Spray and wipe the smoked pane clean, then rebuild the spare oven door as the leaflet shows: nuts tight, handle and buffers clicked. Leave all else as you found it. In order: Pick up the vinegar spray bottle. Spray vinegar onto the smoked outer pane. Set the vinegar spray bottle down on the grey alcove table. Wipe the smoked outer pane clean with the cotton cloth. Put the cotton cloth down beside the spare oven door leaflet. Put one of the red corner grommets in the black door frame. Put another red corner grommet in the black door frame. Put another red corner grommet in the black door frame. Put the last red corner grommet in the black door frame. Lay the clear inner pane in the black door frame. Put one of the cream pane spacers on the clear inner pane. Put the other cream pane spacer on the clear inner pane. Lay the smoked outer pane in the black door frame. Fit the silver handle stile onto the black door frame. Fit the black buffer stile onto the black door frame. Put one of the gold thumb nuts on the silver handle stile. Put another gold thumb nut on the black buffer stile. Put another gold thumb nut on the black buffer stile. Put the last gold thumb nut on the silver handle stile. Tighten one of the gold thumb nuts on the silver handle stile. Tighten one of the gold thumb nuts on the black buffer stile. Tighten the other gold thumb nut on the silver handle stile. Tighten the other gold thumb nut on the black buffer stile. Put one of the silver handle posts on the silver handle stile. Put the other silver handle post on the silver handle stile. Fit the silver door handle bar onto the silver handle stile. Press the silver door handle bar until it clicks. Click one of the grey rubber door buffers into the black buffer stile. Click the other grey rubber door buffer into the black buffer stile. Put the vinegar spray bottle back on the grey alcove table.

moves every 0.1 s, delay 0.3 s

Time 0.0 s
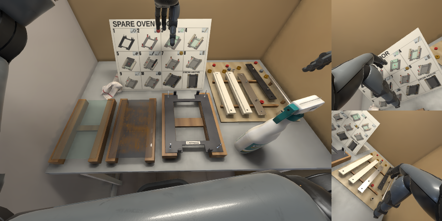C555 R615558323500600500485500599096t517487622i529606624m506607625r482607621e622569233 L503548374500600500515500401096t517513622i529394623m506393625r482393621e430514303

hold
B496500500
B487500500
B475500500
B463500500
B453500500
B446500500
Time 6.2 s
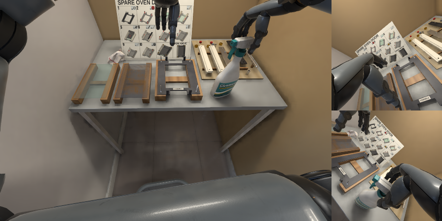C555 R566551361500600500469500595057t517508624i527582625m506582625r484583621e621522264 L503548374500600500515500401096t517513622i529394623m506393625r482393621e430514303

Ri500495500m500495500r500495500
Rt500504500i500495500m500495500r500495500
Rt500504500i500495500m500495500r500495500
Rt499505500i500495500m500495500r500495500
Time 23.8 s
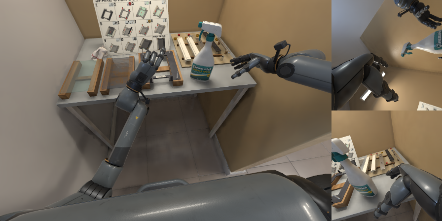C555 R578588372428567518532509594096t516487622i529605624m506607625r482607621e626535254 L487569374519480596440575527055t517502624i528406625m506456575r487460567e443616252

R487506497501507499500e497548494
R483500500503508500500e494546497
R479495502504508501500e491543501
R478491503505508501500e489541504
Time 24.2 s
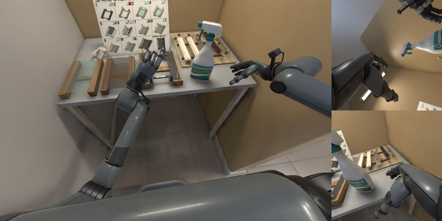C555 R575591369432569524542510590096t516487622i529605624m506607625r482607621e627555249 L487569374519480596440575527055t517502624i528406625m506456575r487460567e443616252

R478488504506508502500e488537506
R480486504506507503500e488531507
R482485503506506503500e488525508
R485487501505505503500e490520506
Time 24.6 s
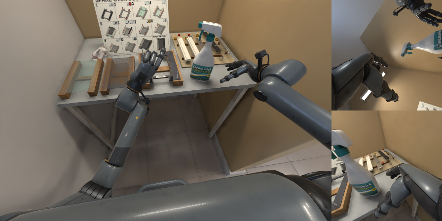C555 R566588371434565537553505585096t516487622i529605624m506607625r482607621e622572250 L487569374518480596440575527055t517502624i528406625m506456575r487460567e443616252

R490490501504503502500
R494494500503502502500
R498498500501501501500
hold
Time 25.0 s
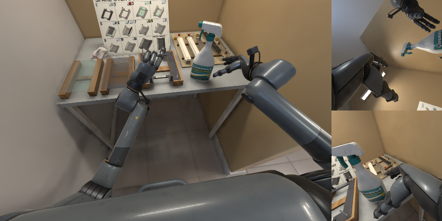C555 R559582372435560547559501581096t516487622i529605624m506607625r482607621e618581253 L487569374518480596440575527055t517502624i528406625m506456575r487460567e443616252

hold
R503501509500493500500
R506502519500485500500
R506505529500479500500
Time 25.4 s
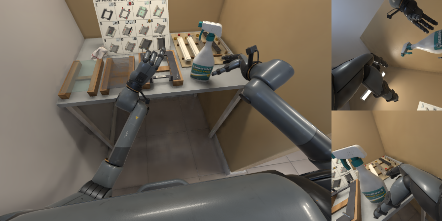C555 R559581372435559548559500580096t516487622i529605624m506607625r482607621e617582253 L487569374518480596440575527055t517502624i528406625m506456575r487460567e443616252

R504509533500477500500e508468531
R496511529501482500500e498489531
R487513521501489500500e492504526
R483514512500495500500
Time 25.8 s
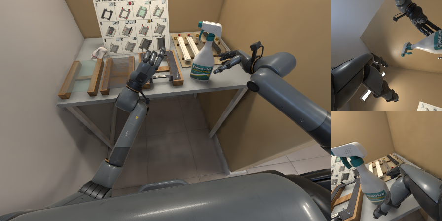C555 R560584382424559527534501594096t516487622i529605624m506607625r482607621e621570263 L487569374518480596440575527055t517502624i528406625m506456575r487460567e443616252

R483513507
R485511504
R487510503
R488510503
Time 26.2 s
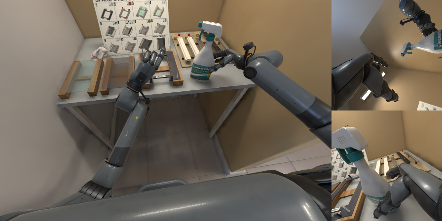C555 R553590389421559519524501597096t516487622i529605624m506607625r482607621e618573271 L487569374518480596440575527055t517502624i528406625m506456575r487460567e443616252

R489508503
R493504501
R498501500
hold
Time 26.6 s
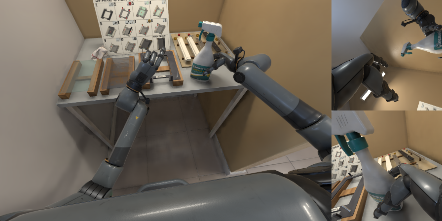C555 R548594390421559519524500597096t516487622i529605624m506607625r482607621e615578273 L487569374518480596440575527055t517502624i528406625m506456575r487460567e443616252

hold
Rt501502501i500497501m500497500r500497500
Rt500504502i500495501m500495500r500495500
Rm500495500r500495500
Rt500505501i500497499m500495500r500495500
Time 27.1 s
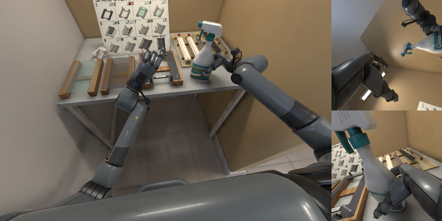C555 R547594390421559519524500597096t516487622i529604624m506606624r482606621e615578274 L487569374518480596440575527055t517502624i528406625m506456575r487460567e443616252

Rt500504501i500500499m500495500r500495500
Rt500506500m500495500r500495500
Rt500505500i500498499m500495500r500495500
Rt500504500i500497500m500495500r500495500
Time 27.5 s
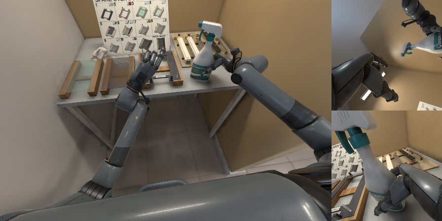C555 R547594390421559519524500597088t517493624i528597625m506600624r483599621e615578274 L487569374518480596440575527055t517502624i528406625m506456575r487460567e443616252

Rt500505500i500496500m500495500r500495500
Rt500505500i500495500m500495500r500495500
Rm500495500r500495500
Rt500504500i500496500m500495500r500495500
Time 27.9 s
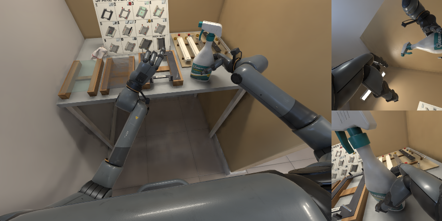C555 R547594390421559519524500597078t517499624i528594625m506593624r483593621e615578274 L487569374518480596440575527055t517502624i528406625m506456575r487460567e443616252

Rt500504500i500496500m500495500r500495500
Rt500504500i500496500m500495500r500495500
Rt500504500i500496500m500495500r500495500
Rt500504500i500496500m500495500r500495500
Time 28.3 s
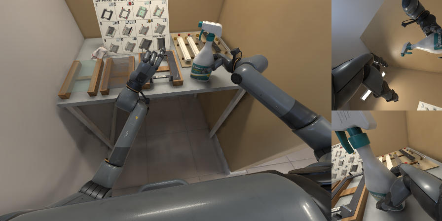C555 R547594390421559519524500597067t517504624i527589625m506587624r484587621e615578274 L487569374518480596440575527055t517502624i528406625m506456575r487460567e443616252

Rt500504500i500495500m500495500r500495500
Rt500504500i500496500m500495500r500495500
Rt500504500i500495500m500501500r500495500
Rt500504500i500495500m500501500r500495500
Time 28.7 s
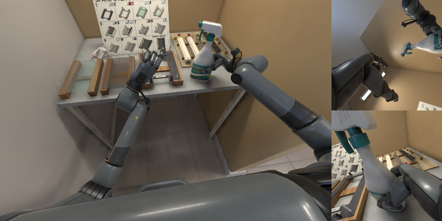C555 R547594390421559519524500597057t517509624i527584625m506582625r484581621e615578274 L487569374518480596440575527055t517502624i528406625m506456575r487460567e443616252

Rt500501500i500499500m500499500r500499500
Rt500514498i499493499m500494499r500498500
Rt502529495i499485498m500490498r500496499
Rt503538490i498479496m500488497r500494499
hold
Rt503538489i498477495m500486497
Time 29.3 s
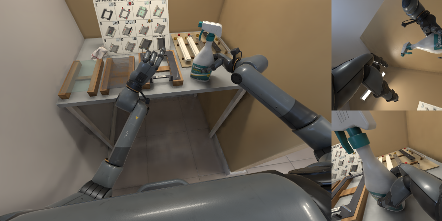C555 R547595390421559519524500597050t517513623i527580625m506580624r485578621e615578274 L487569374518480596440575527055t517502624i528406625m506456575r487460567e443616252

Rt503538490
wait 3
R500488500500499499500
R499476500500499498500
R493462501501499495500
R487456500499497490500
R479462501498495482500t506539489i498479496m500487497
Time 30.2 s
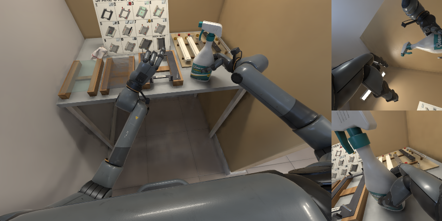C555 R547593390422560518523501597050t515513624i526579625m506580624r485578621e615576274 L487569374518480596440575527055t517502624i528406625m506456575r487460567e443616251

R471474503497494476500
R467482504497494472500
R465483504497493470500
R463484503496492470500
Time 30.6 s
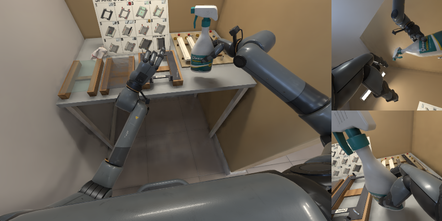C555 R540579390435575513518499598050t515513624i526579625m506580624r485578621e613566287 L487569374518480596440575527055t517502624i528406625m506456575r487460567e443616252

R464484502496493471500
R471486501498494477500
R479489501499496484500
R490492500500498492500
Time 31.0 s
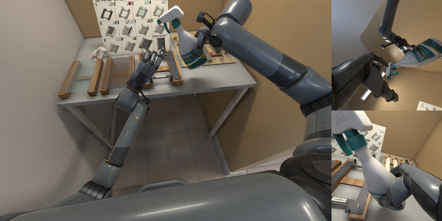C555 R527574392475597502506500600050t516513624i527579625m506580624r485578621e598556308 L487569374518480596440575527055t517502624i528406625m506456575r487460567e443616251

hold
R500496499
Rt505539489i498478495
hold
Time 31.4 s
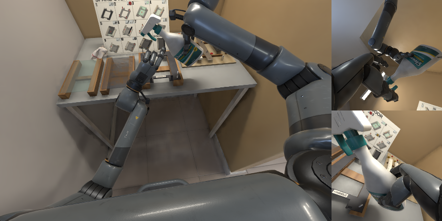C555 R520572392496600500502500600050t517513624i527580625m506580624r485578621e591553314 L487569374518480596440575527055t517502624i528406625m506456575r487460567e444616251

hold
R499496498
hold
hold
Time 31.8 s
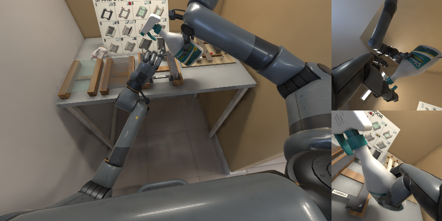C555 R520572392496600500501500600050t518513624i527580625m506579624r485577621e590553314 L487569374518480596440575527055t517502624i528406625m506456575r487460567e443616251

hold
R501496499500499503500 L502493506
R502496500500499504500 L504486514
R502496500501500503500 L506481520
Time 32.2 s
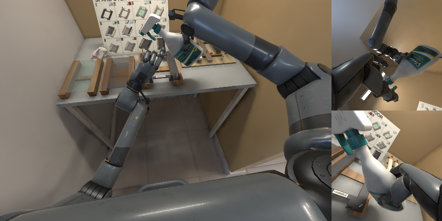C555 R520572392496600500501500600050t518513624i527580625m506579624r485577621e590553314 L487569374518480596440575527055t517502624i528406625m506456575r487460567e443616251

L506479524
R500497499 L506480522
L504484517
L503487513
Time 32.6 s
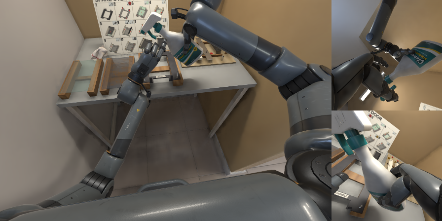C555 R520571392492600500501500600050t518513624i527580625m506579624r485577621e592554313 L489562382519480596440575527055t517502624i528406625m506456575r487460567e444612262

L503488511
L502490510
L502491509
L501494505
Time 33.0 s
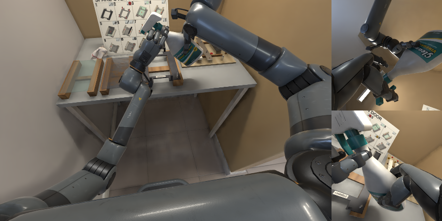C555 R520571392492600501501500600050t518513624i527580625m506579624r485577621e592554313 L491556390519480596440575527055t517502624i528406625m506456575r487460567e445609269

hold
Rt503539489 L500499499
hold
Lt500499500i500501500
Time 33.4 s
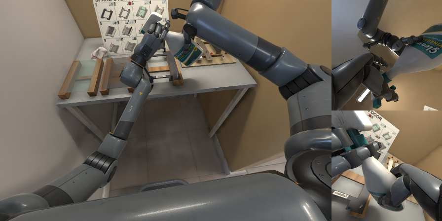C555 R520572392492600500501500600050t518513624i527580625m506579624r485577621e592554313 L491554392519480596440575527055t517502624i528406625m506456575r487460567e446607272

Lt500497500i500503500
hold
Lt500497500i500503500
Lt500497500i500503500
Li500503500
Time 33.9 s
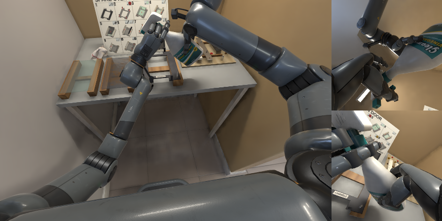C555 R520571392492600500501500600050t518513624i527580625m506579624r485577621e592554313 L491554392519480596440575527053t517501624i528407625m506456575r487460567e446607272

Lt500497500i500503500
Lt500503500i500503500
Li500503500
Li500503500
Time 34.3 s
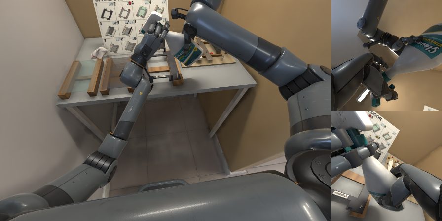C555 R520571392492600500501500600050t517513624i527579625m506579624r485577621e592554313 L491554392519480596440575527048t517498624i527411625m506456575r487460567e446607272

Lt500502500i500503500
Li500503500
Lt500502500i500503500
Li500504500
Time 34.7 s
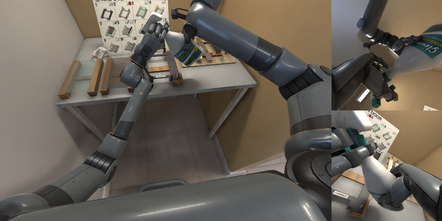C555 R520572392492600500501500600050t517513624i527579625m506579624r485577621e592554313 L492554392519480596440575527050t517502624i527417625m506456575r487460567e446607272

Li500504500
Lt500501500i500504500
Lt500501500i499505500
Li499505500
Lt500501500i499506500
Li499506500
Lt500501500i499507500
Li499504500
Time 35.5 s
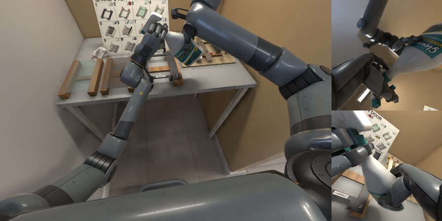C555 R520571392492600500501500600050t517513624i527579625m506579624r485577621e592554313 L492554392519480596440575527048t517504624i526424625m506456575r487460567e446607272

Lt500490502i499511497m500500499r500500499
Lt501473502i498523492m500500497r500500497
R500496499500500501500 Lt502458500i497534485
Lt501461498i497534484m500500497r500500497
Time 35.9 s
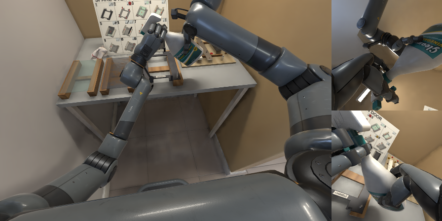C555 R520571392492600500501500600050t517513624i527580625m506579624r485577621e592554313 L492554392519480596440575527047t516506624i526429626m506456575r487460566e446607272

R501496499 Lt500467496i497531485m500500497r500500497
Lt499469496m500500497
Lm500500497r500500497
Li497532485m500500497r500500497
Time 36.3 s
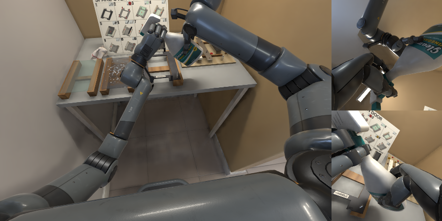C555 R520572392492600500501500600050t517513624i527579625m506579624r485577621e592554313 L492554392519480596441576527031t518493626i525435624m506456572r487460563e446607272

Lt500471497m500500497
Lm500500497r500499498
hold
Lt499471497m500500497r500499498
hold
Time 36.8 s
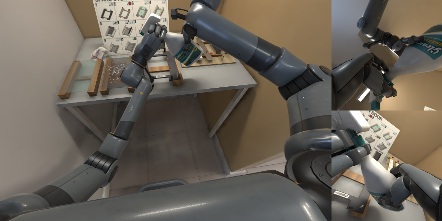C555 R520572392492600500500500600050t517513624i527579625m506579624r485577621e592554313 L492553392519480596441576527031t517492625i525435624m506456565r487459558e447607272

Lt499478498i498524490r500499499
Lt500493500i500509498m500500501r500500501
L498500499500499502500t500501500i500499500m500500502
Li500499500
Lt500499501i500501499
Lt501497501i500503499
Lt501501501i500499499m500500501r500501501
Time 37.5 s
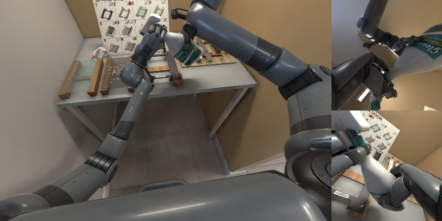C555 R520571392492600500501500600050t517513624i527579625m506579624r485577621e592554313 L491554392518480596440576527040t517498625i526429625m506456565r487458558e446607272

Lt500508498i501487499m500501505r500501505
Lt500511497i502479499m500500506r500501506
Lt500511497i502480500m500500506r500501506
Lt500505498i501491500m500500505r500500504
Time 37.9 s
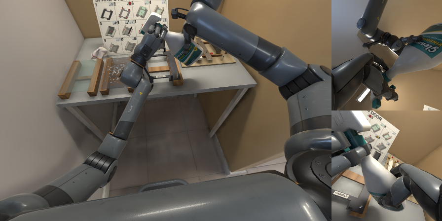C555 R520571392492600500501500600050t517513624i527579625m506579624r485577621e592554313 L491554393518481596440575527045t517503625i526426625m506456566r487459558e446607272

Lt500499500i500500501
Lt500496501
Lt500496501i500502500r500500501
Lt500496501
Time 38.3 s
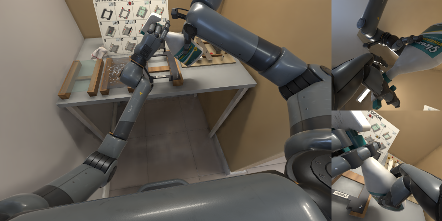C555 R520571392492600500501500600050t517513624i527579625m506579624r485577621e592554313 L491554392518481596440575527065t517512622i528406625m506456574r487460565e446607272

Lt500496501
Lt500495501
Lt500495500
Lt500495500
Lt500496500
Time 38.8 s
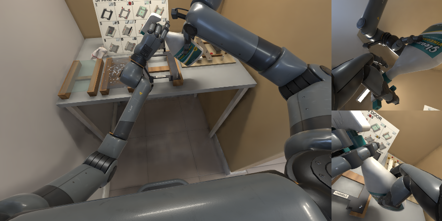C555 R520571392492600500501500600050t517513624i527579625m506579624r485577621e592554313 L491554392518481596440575527058t517506623i528408625m506457575r487460567e446607272

hold
hold
hold
hold
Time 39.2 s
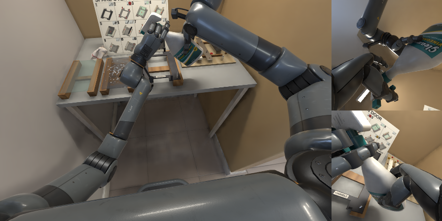C555 R520571392492600500501500600050t517513624i527579625m506579624r485577621e592554313 L491554392518481596440575527052t517501624i528408625m506457575r487460567e446607272

Lt499498500
L500499498
L500498497
Lt500499500
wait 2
Li499506500
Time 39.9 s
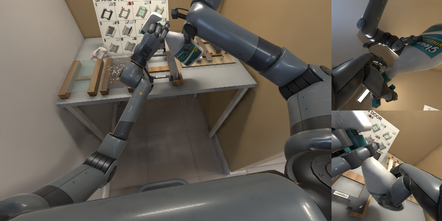C555 R520571392491600500501500600050t517513624i526579625m506579624r485578621e592554313 L491554392518481596440575527051t516500624i528408625m506457575r487460567e446607272

hold
Li499506500
Li499506500
Li499506500
Li499505500
Li499505500
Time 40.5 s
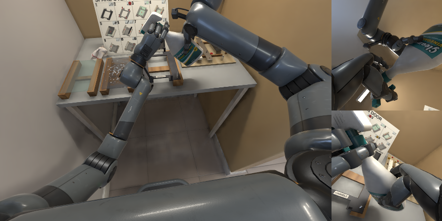C555 R520571392491600500501500600050t517513624i526579625m506579624r485578621e592554313 L491554392518480596440575527048t517500623i527415625m506457575r487460567e446607272

Li499505500
Li499505500
Li499505500
Li499505500
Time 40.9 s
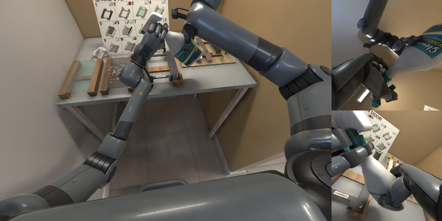C555 R520571392491600500501500600050t517513624i526579625m506579624r485578621e592554313 L491554392518480596440575527044t517500623i526422625m506457575r487460567e446607272

Lt500492501i499506499
Lt501476500i499518495m500500498r500500498
Lt502462496i497530489m500500497r500500497
Lt502460495i497533487
Lt501464493i497534486m500500497r500500497
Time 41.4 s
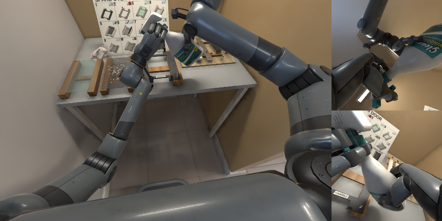C555 R520571392491600500501500600050t517513624i526579625m506579624r485578621e592554313 L491554392518480596440575527040t517498624i526427625m506456574r487460566e446607272

R501496499500501500500 Lt501466492i497535485m500500497r500500497
Lm500500497
Lm500500497r500500497
L498500499500499501500t501467492m500500497
hold
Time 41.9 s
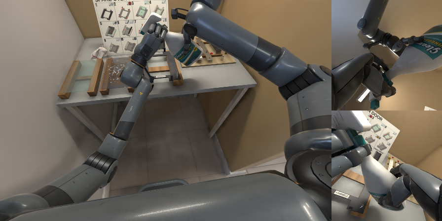C555 R520571392492600500500500600050t516513624i526579625m506579625r485578621e592554313 L492553392519480596441576527027t518487624i526431624m506456569r487460561e446607272

Li497534485m500500497r500499498
hold
R502497500 Lt500483498i499518495m500500499r500500499
Lt500501500i500501500m500500502r500501501
Li500499500m500500502
Lt500501500i500499500
Li500502499
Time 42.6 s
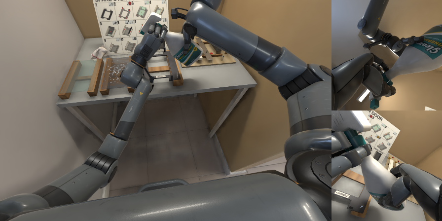C555 R520571392492600500500500600050t516513624i526579625m506579625r485578621e592554313 L492553392519480596441576528028t517488624i526430624m506456565r487459558e446607272

Lt501497500i500503499
Lt501500500i501494500m500500503r500500503
R500497499 Lt500505500i501486500m500500506r500500505
Lt500508500i502480499m500500506r500500505
